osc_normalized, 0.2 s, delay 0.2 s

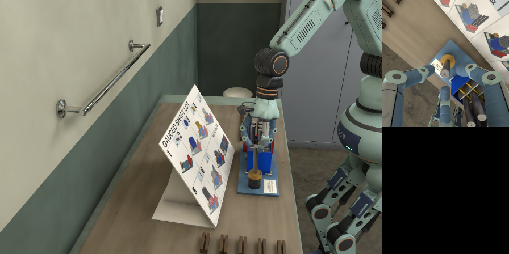R 515 212 176, 15 15 -98, -12 -98 -17, 40, tips 0 -28 147, 24 14 147, -24 14 147. Base. Camera 873 1106 750, -15 -87 -47, -98 18 -3

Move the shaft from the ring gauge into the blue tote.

[0.007, 0.006, -0.006, -0.052, 0.035, 0.024, 0.44, 0.000, 0.000, 0.000, 0.000, 0.000, 0.000, 0.000, 0.000, 0.000, 0.000, 0.000, 0.000]
